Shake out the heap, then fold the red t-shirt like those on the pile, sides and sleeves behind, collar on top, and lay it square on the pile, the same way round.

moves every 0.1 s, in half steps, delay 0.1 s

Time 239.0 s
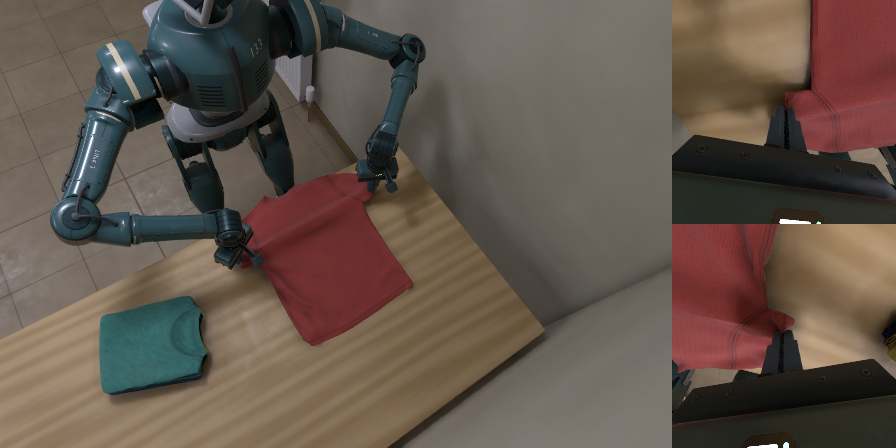C563 R456791365499600500453499412003e387711356 L551792422500600499400500491003e573728494

R480500521 L482500521 B514503501
R481500520 L483498519502502499500 B513502501
R485500518 L484500516 B512502500
R484500516 L486500515 B510502500
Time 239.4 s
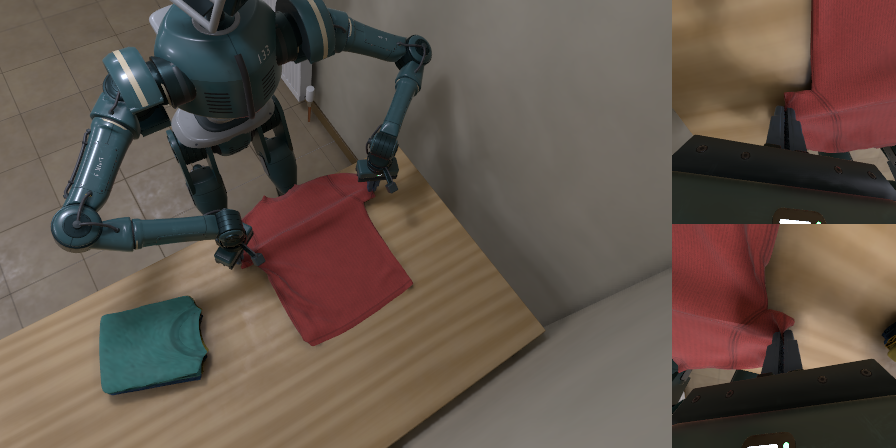C563 R457791365499600500453500412003e388710352 L551792422500600500400500491003e577727492

R487500514 L487500514 B509502500
R489500513 L491500512 B508501501
R490500510 L492500509 B507501501
R492500507 L492500507 B505501500
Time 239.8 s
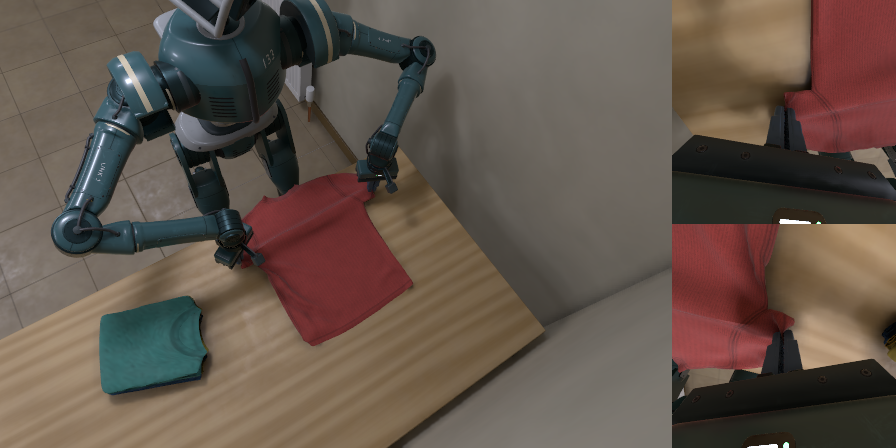C563 R457791365499600500453499412003e389710349 L551792422500600500400500491003e579727491

R496500505 L496500505 B503501500
L497500504
R498500501
hold
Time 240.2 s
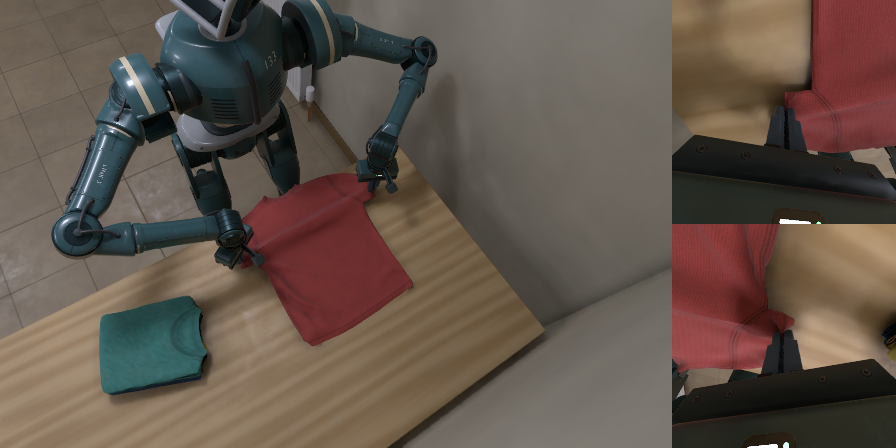C563 R457791365499600500453500412003e389710348 L551792422500600500400500491003e580727491

hold
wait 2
R503492501502504499500 L500502500
R506482503501508497500 L500502500499500503500
R511470508502512495500 L500504500497500506500
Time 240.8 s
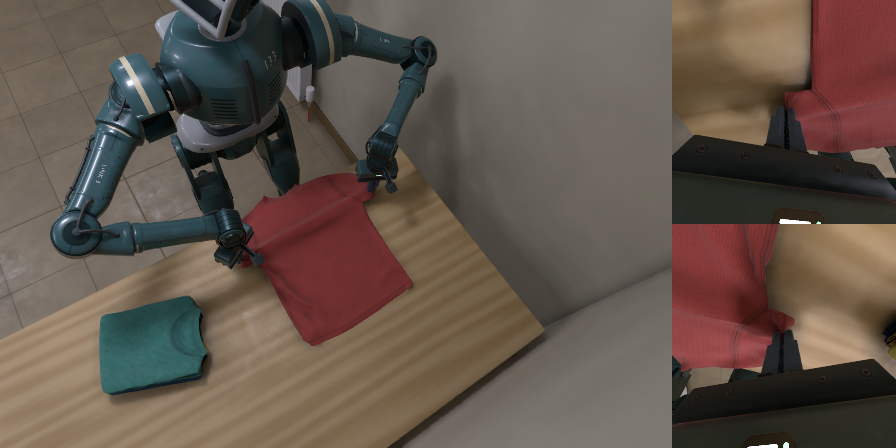C563 R457790365500600500452500412003e389710348 L551792422500600500400500491003e580727491

R516462512503514494500 L500504500496500509500
R521458513503518494500 L499506498496500509500
R528458517503522494500 L499506498496500509500
R531468519501524497500 L500508500496500509500
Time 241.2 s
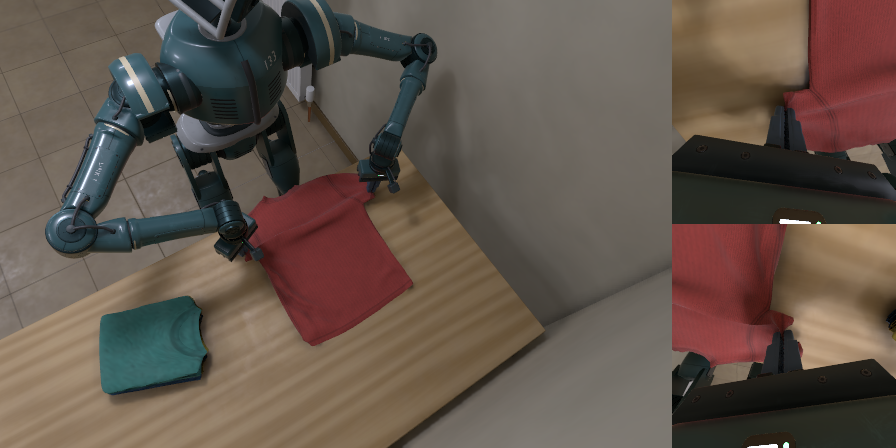C563 R461782368505600502442504419003e388708348 L551793422494600498401494491003e580726493

R534476520497526504500 L500508500496500509500
R537480521494526510500 L499506498496500509500
R539482524493526513500 L499504498498500508500
R542486525492526514500e590492493 L500506500497500506500
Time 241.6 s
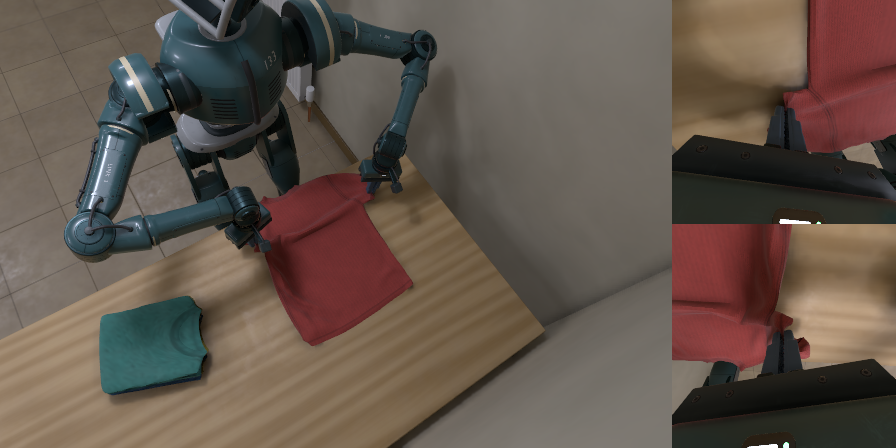C563 R469777372502600499427500431003e397707346 L551795422487599495401487491003e580725495

R544490526492526514500 L500506500497500506500
R545492527493526516500 L500504500498500508500
R543496528493526516500 L500502500498500508500
R543500527492526514500 L500504500497500506500
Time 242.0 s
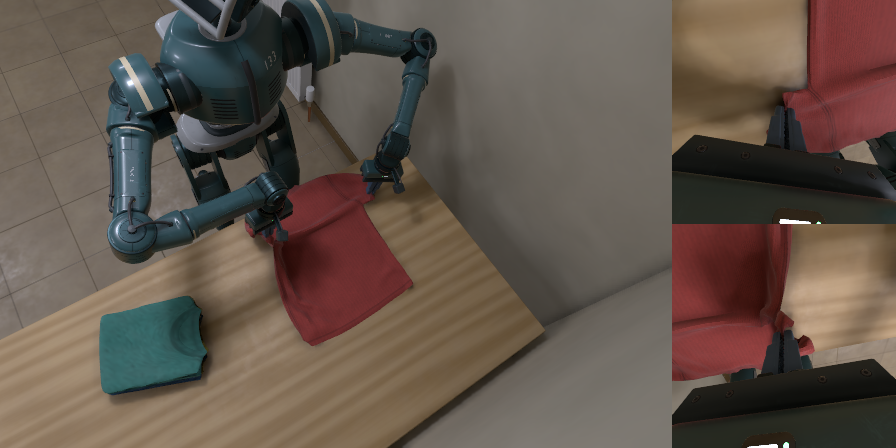C563 R478774378490599494416488447003e417707345 L551796422482598494402481491003e580725496

R543506527492526514500
R543510527494526515500 L499504498499500503500
R543514524494526515500 L499504498497502504500
R543518524494524515500 L498502501497502504500
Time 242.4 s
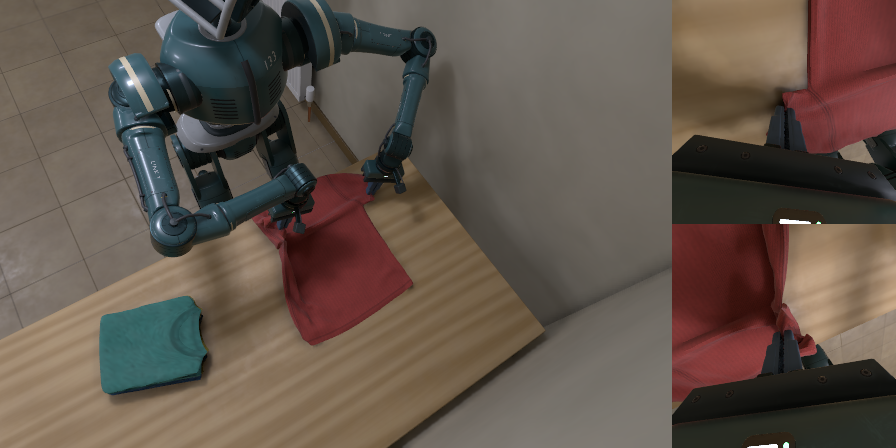C563 R488776383478597493409476466003e435709349 L551797422479597492403478491003e580724497

R540520526494524515500 L498502501499500503500
R539522524495524512500 L499502498500500504500
R537524521496522509500 L500500500
R535528522496520509500 L500500500498500501500
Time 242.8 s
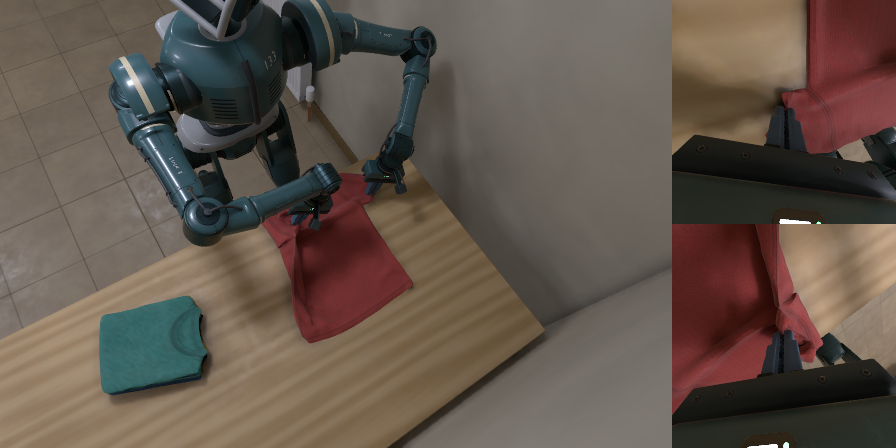C563 R495780388467594494407467481003e449713356 L550797422477597492403476492003e580724497

R534532520498518508500
R530534517499516507500
R524532514499514507500
R518524511500510504500
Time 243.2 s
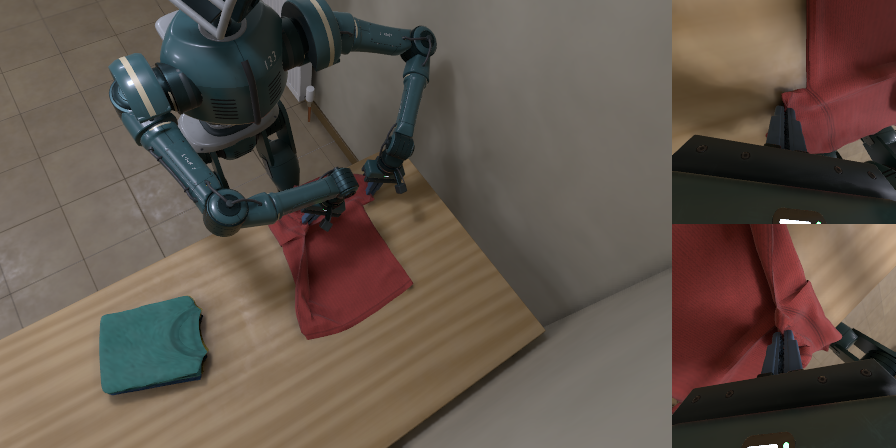C563 R503787392460591499409460496003e458718364 L550797422476597491403475492003e580724498

R513518507499506503500
R506510503
hold
hold
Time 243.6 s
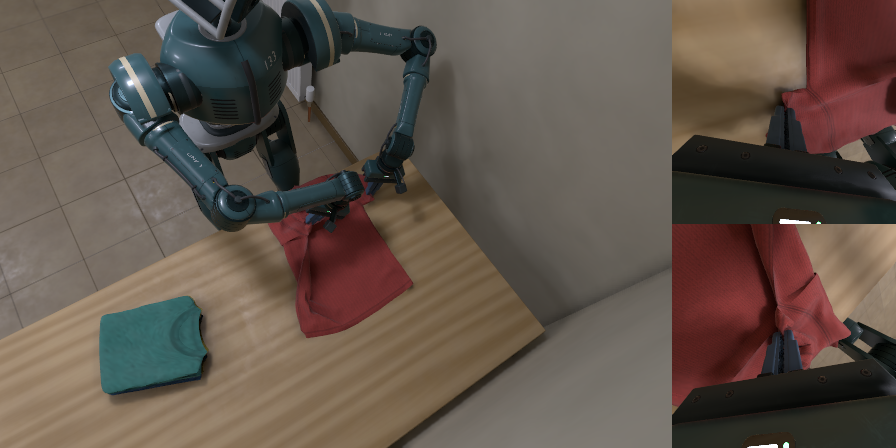C563 R505791394458591500409458499003e461721368 L550797422476597491403475492003e580724498

hold
hold
R496500497
R494500494500496500500
R491502492500492500500
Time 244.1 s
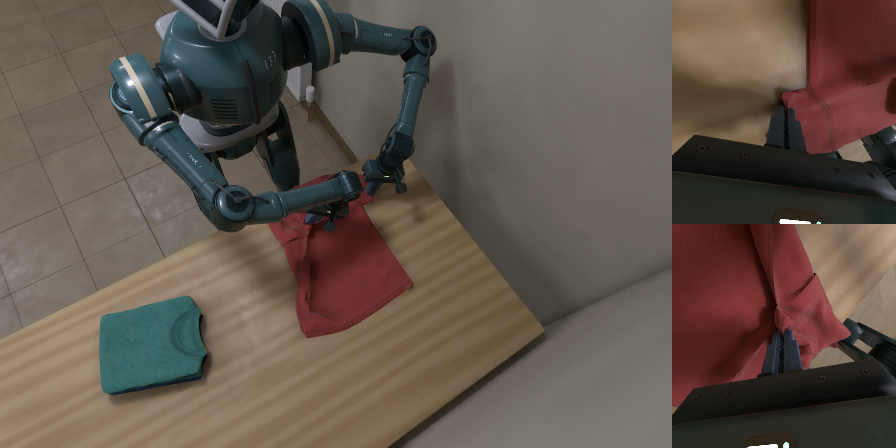C563 R505791393458591500409458499003e461721368 L550797422476597491403475492003e580724498

R488504491500490500500
R488506491500492500500
R491510492500494500500
R494512494
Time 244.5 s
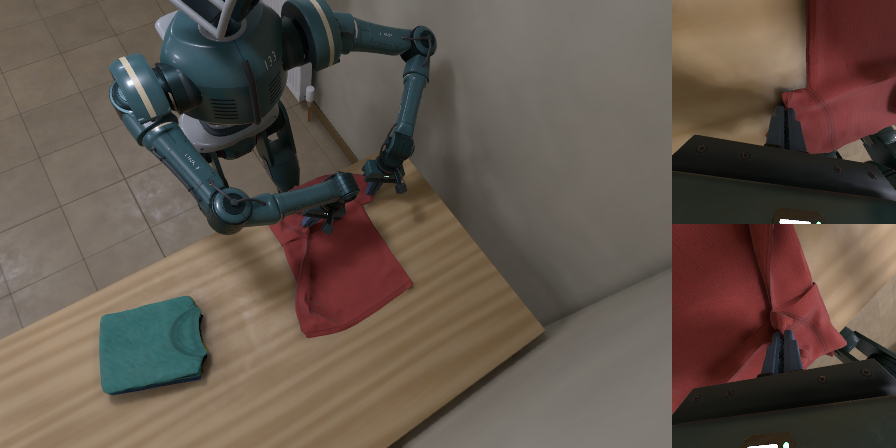C563 R503792391458591497410458493003e459720366 L550797422476597491403476492003e580724498

R496514497
R499514498
R500510500500500500519
hold
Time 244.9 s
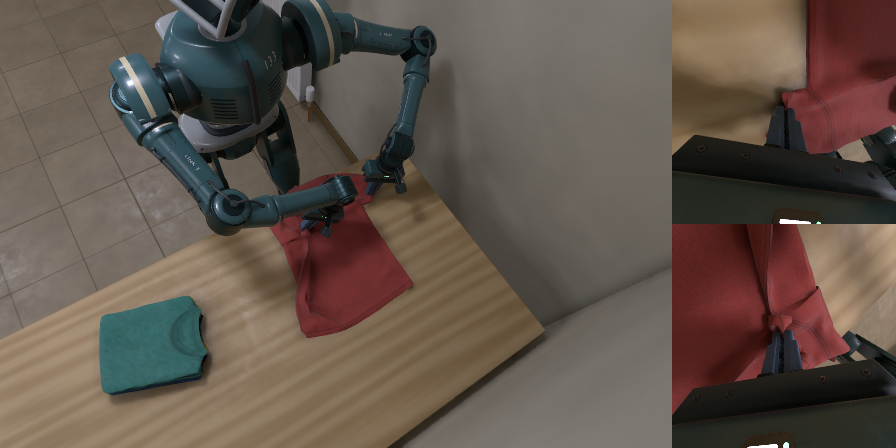C563 R502795391458591497410458492003e459721366 L550797422476597491403476492003e580724498

R503498501
R503496501
R503494501
R503494501
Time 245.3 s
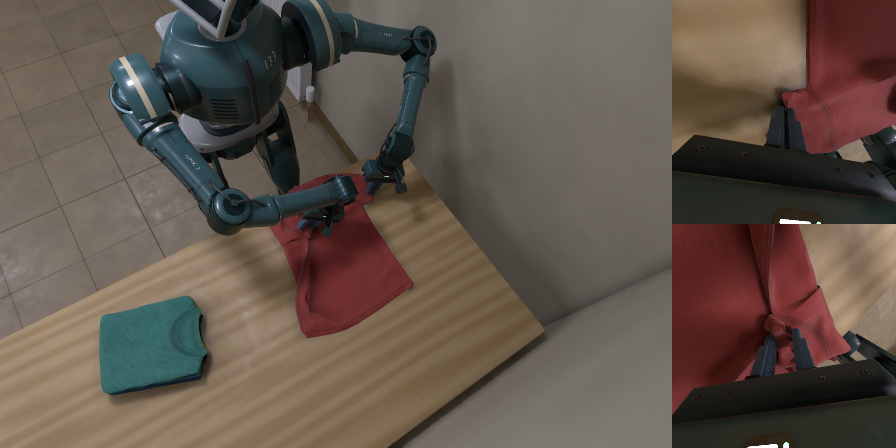C563 R502794391458591497410458492022e459722367 L550797422476597491403476492003e580724498

hold
R502498499
hold
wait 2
R506490503
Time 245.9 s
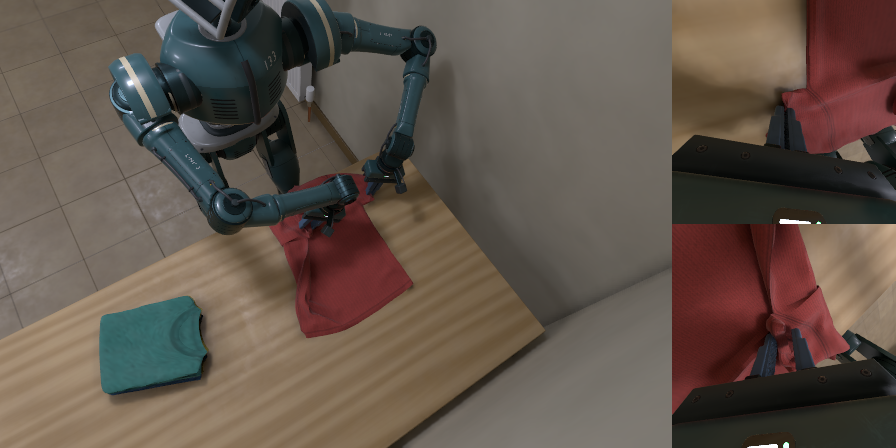C563 R503793391458591497410458492022e459721367 L550797422476597491403476492003e580724498

R515476506
R521464504498498501500
R521456500499498498500
R516452488500494491500
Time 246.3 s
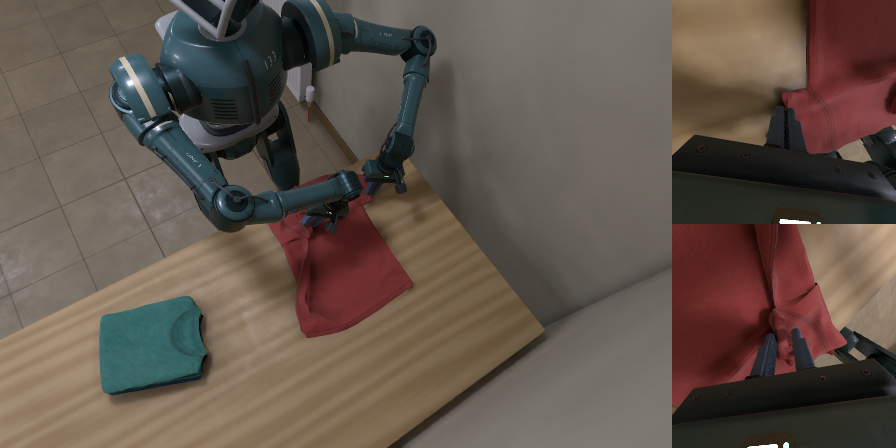C563 R505789392458591496410458492022e462719368 L550797422476597491403476492003e580724498

R509452474499488482523
R499454462498484476500
R493456451499484473500
R487458441499484473500
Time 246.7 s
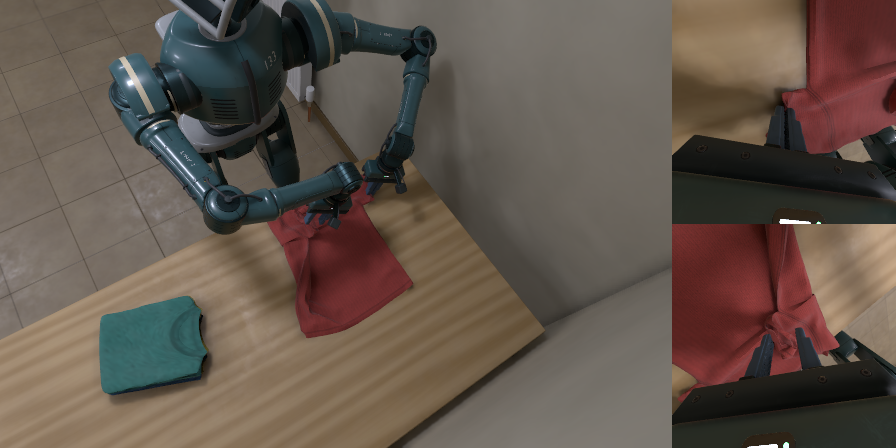C563 R507779387469595492406469485036e457712362 L550797422476597491403475492003e580724498

R484462435500484475500
R482468432500484475500
R483474434498484476500
R487482432496484477500
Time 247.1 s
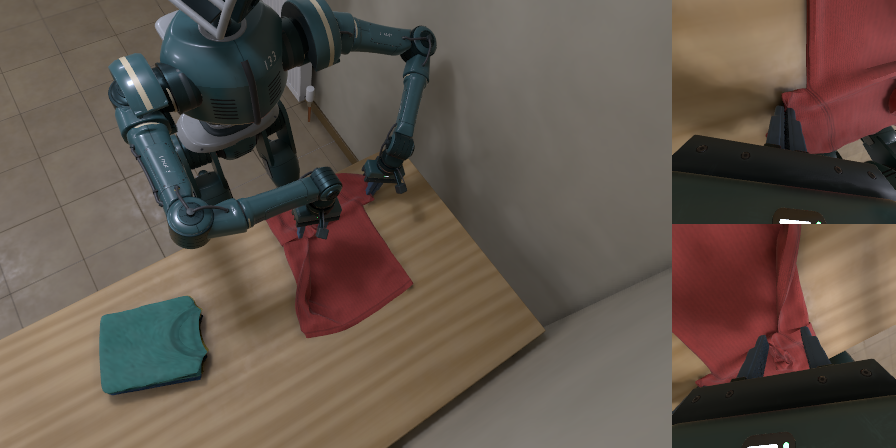C563 R504770373490599489404487474045e441705351 L550797422476597491403475492003e580724498

R491492431495484480500
R495498430491486484500
R496500429488488491500
R497500426487490493500
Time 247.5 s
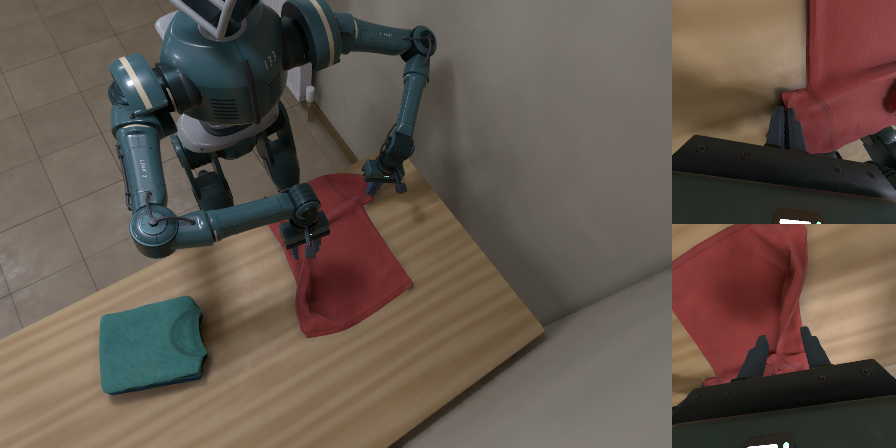C563 R502767358507598484407500463045e427704347 L550797422476597491403475492003e580724498

R501500424487490493500
R501500421487490493500
R503500420487490493500
R506500425487492493500e487494498
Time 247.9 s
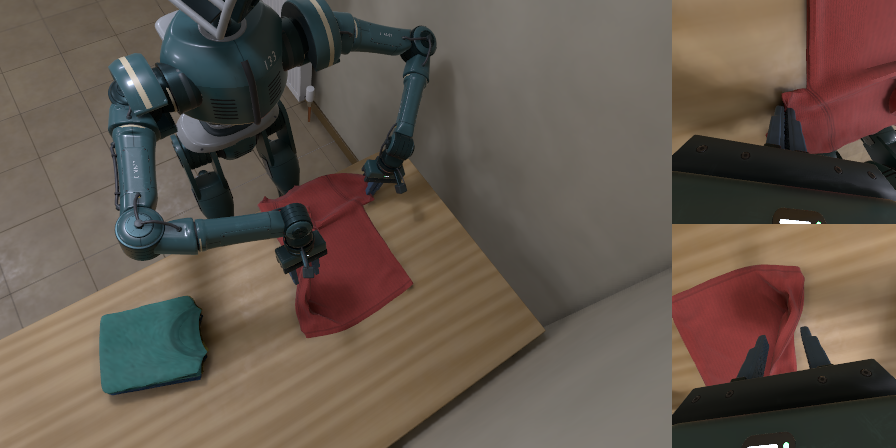C563 R501768342512596475410500456045e421703345 L550797422476597491403476492003e580724498

R507500434488492495500
R506500449491494496500
R504502466495496496500 L500500500
R502500483496498497500
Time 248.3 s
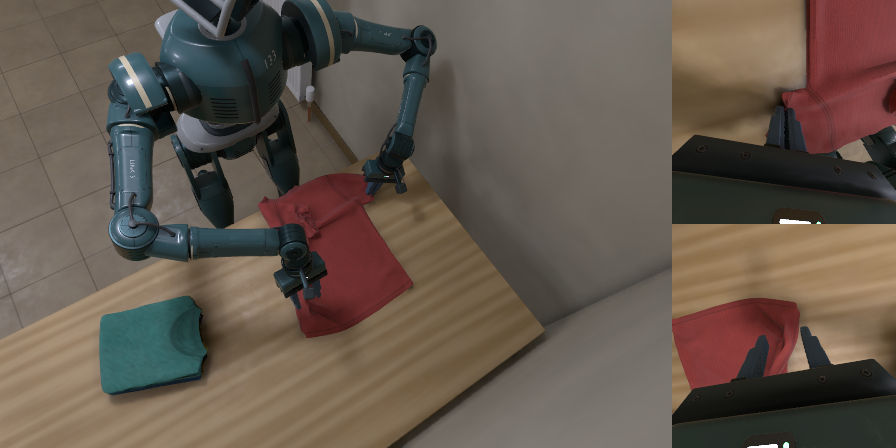C563 R502767328517593469413499450045e419703345 L550797422476597491403475492003e580724497

hold
hold
R500500500
hold
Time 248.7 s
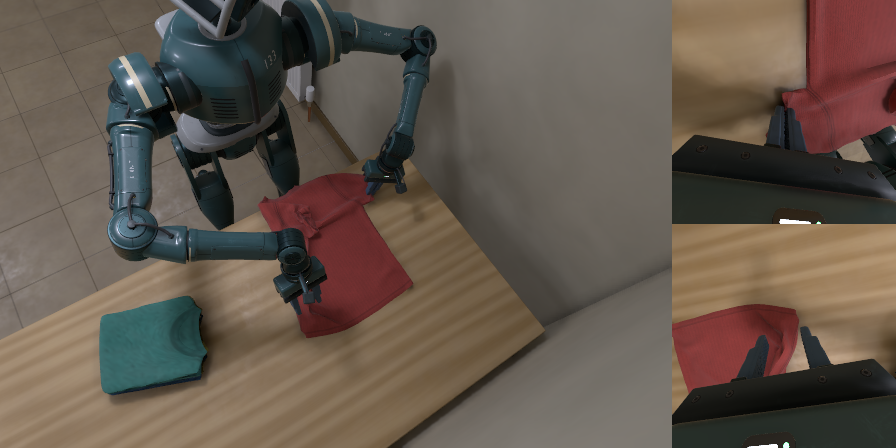C563 R502768326519593467414499450045e419703345 L550797422476597491403475492003e580724497

R498500505502502499487
R498502513503506501500
R495504524504512503500
R492504534505518502500
R490506543507524501500
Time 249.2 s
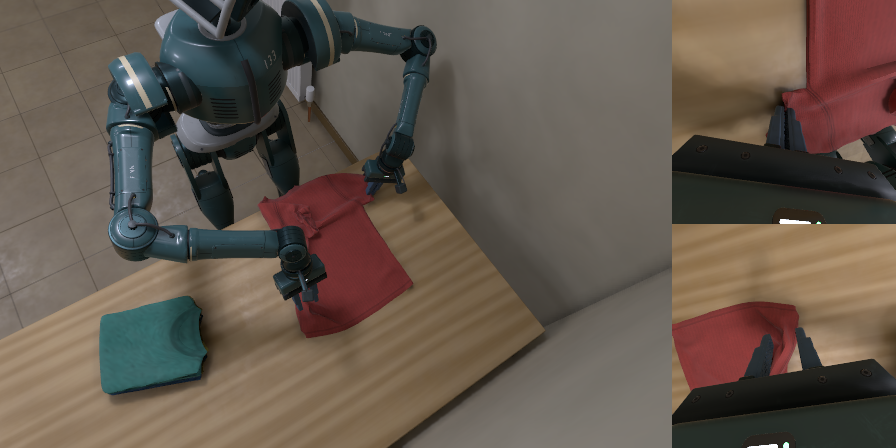C563 R502768328517593468411500454032e419703345 L550797422476597491403476492003e580724497

R488508548510528501500
R488510553510530501500
R488510553510530501500
R488510553511530503500
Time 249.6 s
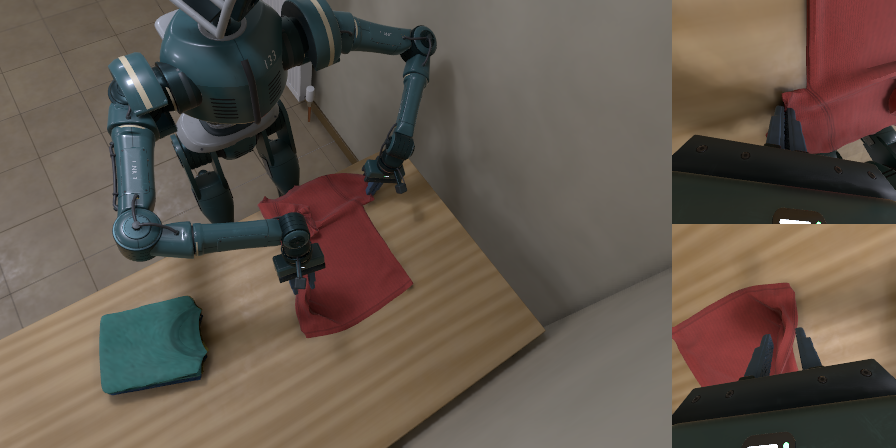C563 R499769338510595471404502472032e421704345 L550797422476597491403476492003e580724497

R488510553511530503500
R488510553510530501500
R489510550510530501500e515504503
R490512552511530503500e515504503
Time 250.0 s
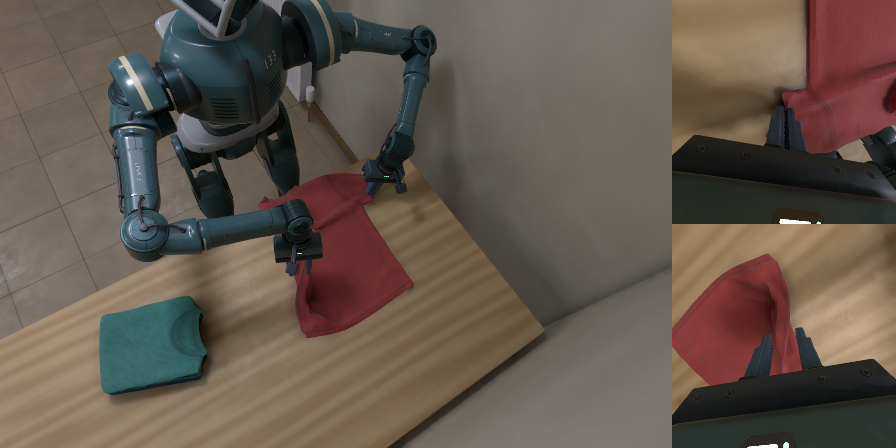C563 R498771348504597476400503492032e423707346 L550797422476597491403475492003e580724497

R492512551511530503500e514512504
R492512551510530501500e512516505
R493512548507530501500e510520506
R493512548507530501500e507520505
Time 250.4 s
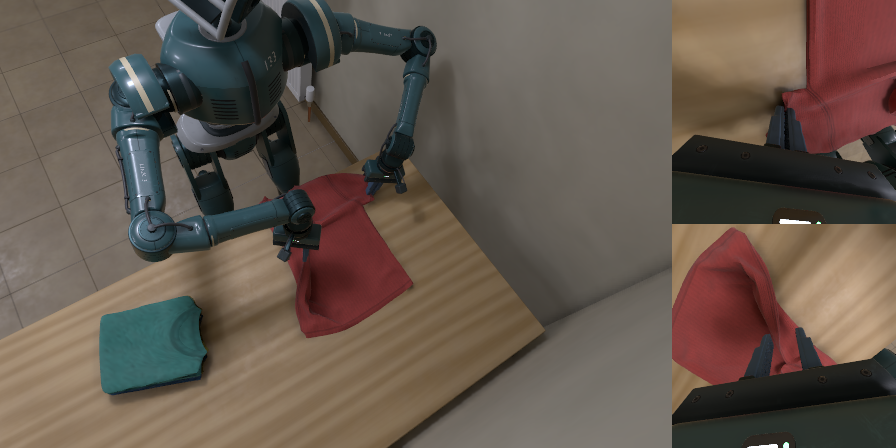C563 R495774361498599484402501518032e426709347 L550797422476597491403476492003e580724498

R491512549508530498500
R491512549505530497500
R490510547505530497500
R491512549505530497500
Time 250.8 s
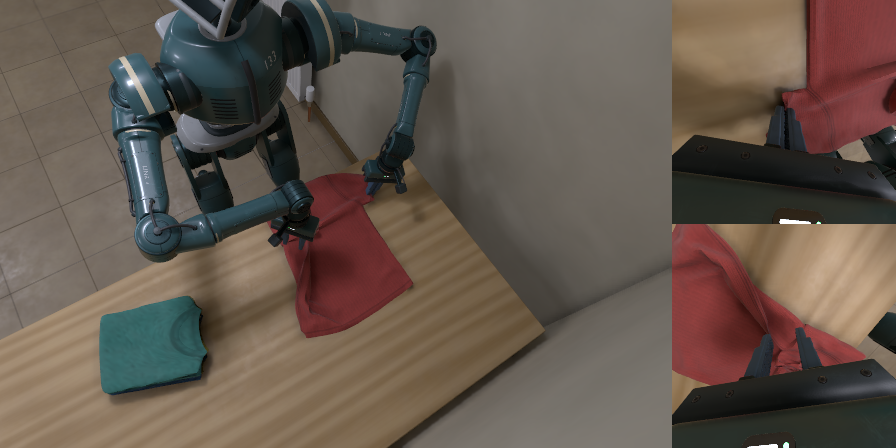C563 R494777371497599489408501540032e427713348 L550797422476597491403475492003e580724498

R492512546505532497500
R493514548505532497500
R493514545505532497500
R496516541505528497500
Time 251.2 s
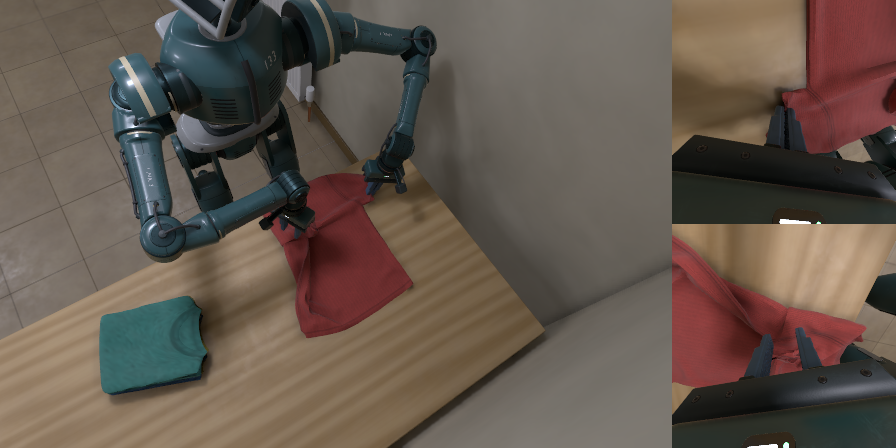C563 R492780381498600494420502560032e428718349 L550797422476597491403475492003e580724498

R499516535503524498500e504534511
R503514533503522498500e490596535
R506516531505524497500e480648566
R506524527505528497500e480648587
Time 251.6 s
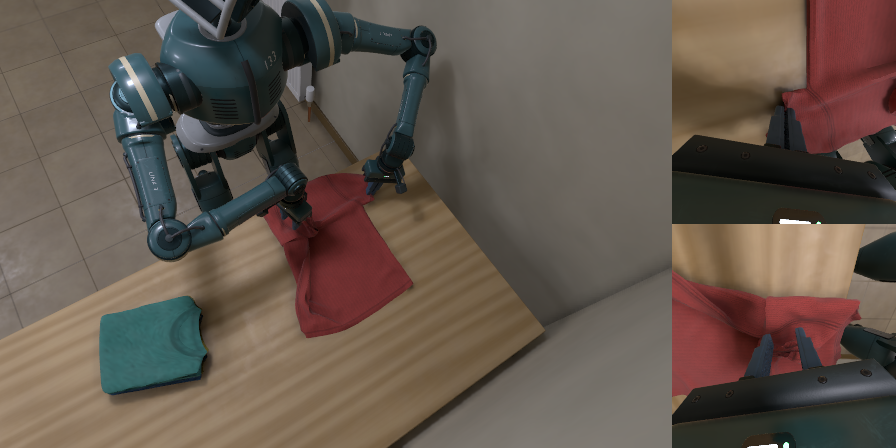C563 R492783390499600497433501574032e428730353 L550797422476597491403475492003e580724498

R508534523503524498500e488600573
R509542520502514499500e496552546
R511540515e500524525
R508534509
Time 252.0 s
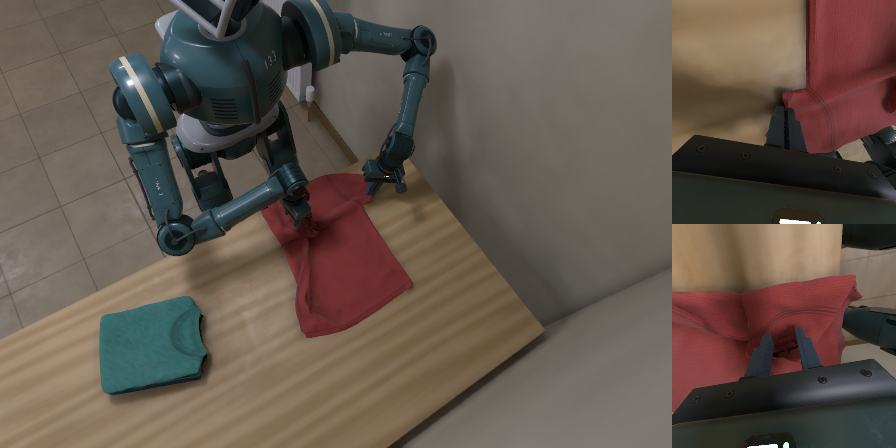C563 R493790395500600501446499584032e426752368 L550797422476597491403476492003e580724498

R508520507
R510508506
R514502508
R518500511
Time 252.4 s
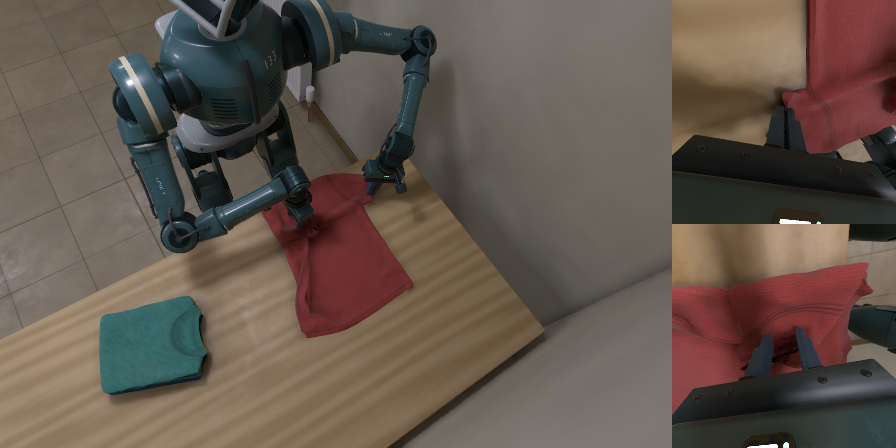C563 R495795397500600501446499584032e427754370 L550797422476597491403476492003e580724498

R523500512
R526500513
R526502513
R527502515
